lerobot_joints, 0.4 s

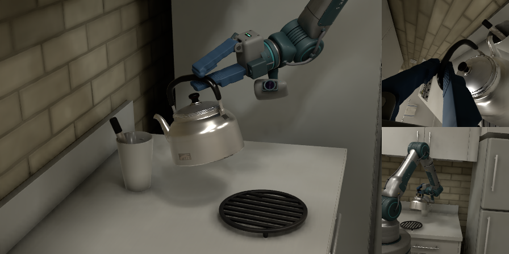R joints -61 33 111 98 69 117, 119 627 271, -65 73 -21, 26 -5 -96, 14. Torso joints 262. Camera -1056 277 625, 90 28 -34, 29 -96 -3
{"j1.pos": -60.7, "j2.pos": 33.4, "j3.pos": 110.5, "j4.pos": 98.1, "j5.pos": 69.2, "j6.pos": 117.2, "grip.pos": 16, "t1.pos": 261.7}

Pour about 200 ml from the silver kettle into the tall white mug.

{"j1.pos": -62.5, "j2.pos": 35.5, "j3.pos": 103.8, "j4.pos": 94.8, "j5.pos": 66.8, "j6.pos": 127.3, "grip.pos": 0, "t1.pos": 261.8}
